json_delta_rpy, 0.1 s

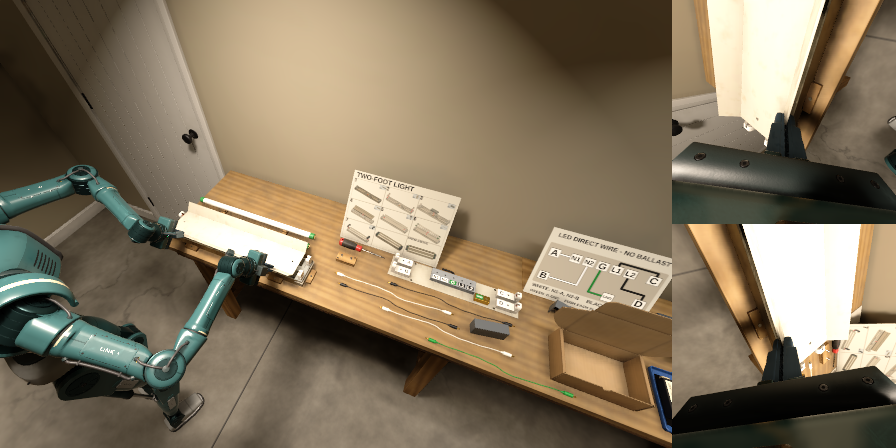R 575 -383 106, 61 1 -80, 78 20 59, 2. L 471 10 106, 53 28 -80, -78 -20 -59, 2. Base. Camera 238 -930 1050, 53 39 -76, 60 -80 1

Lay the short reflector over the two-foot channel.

{"right": {"position": {"x": -0.5, "y": 0.0, "z": -0.3}, "grip": 0.00}, "left": {"position": {"x": 0.1, "y": -0.1, "z": -0.8}, "grip": 0.00}}
